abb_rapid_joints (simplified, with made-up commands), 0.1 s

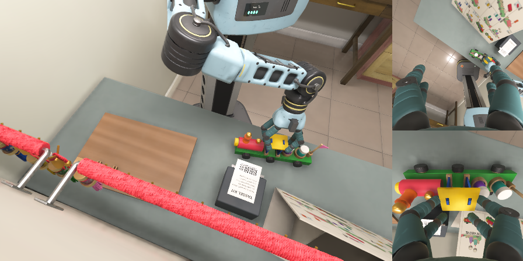R joints 95 18 -110 104 70 -76 23, 464 -34 875, 32 -11 -94, 37 93 1, 61, tips 19 -36 131, 19 40 131, -19 27 130, -19 -28 130. L joints 140 12 -138 41 -35 108 -73, 539 207 1261, 0 0 -100, 0 -100 0, 112, tips 19 66 131, 19 -66 131, -19 -66 131, -19 66 131. Torso joints 684. Base. Camera 694 -369 1463, -49 14 -86, 23 97 3
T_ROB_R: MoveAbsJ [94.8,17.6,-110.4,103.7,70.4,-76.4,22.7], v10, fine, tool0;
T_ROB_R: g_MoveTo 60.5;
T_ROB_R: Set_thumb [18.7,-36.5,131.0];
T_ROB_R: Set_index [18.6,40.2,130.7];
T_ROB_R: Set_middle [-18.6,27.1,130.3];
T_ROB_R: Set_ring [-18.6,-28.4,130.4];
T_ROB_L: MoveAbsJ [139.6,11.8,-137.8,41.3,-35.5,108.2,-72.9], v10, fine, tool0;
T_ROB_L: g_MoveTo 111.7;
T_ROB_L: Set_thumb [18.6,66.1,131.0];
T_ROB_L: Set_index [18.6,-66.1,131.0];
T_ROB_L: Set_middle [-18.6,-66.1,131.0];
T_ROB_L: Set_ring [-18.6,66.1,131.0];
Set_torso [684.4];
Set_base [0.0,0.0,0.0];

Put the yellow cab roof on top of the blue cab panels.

T_ROB_R: MoveAbsJ [94.6,17.4,-110.5,103.6,70.2,-76.5,22.9], v10, fine, tool0;
T_ROB_R: g_MoveTo 45.5;
T_ROB_R: Set_thumb [18.7,-26.5,130.0];
T_ROB_R: Set_index [18.6,23.2,129.7];
T_ROB_R: Set_middle [-18.6,21.1,129.3];
T_ROB_R: Set_ring [-18.6,-22.5,129.4];
T_ROB_L: MoveAbsJ [139.6,11.8,-137.8,41.1,-35.5,108.3,-72.9], v10, fine, tool0;
Set_base [-0.1,0.1,0.0];
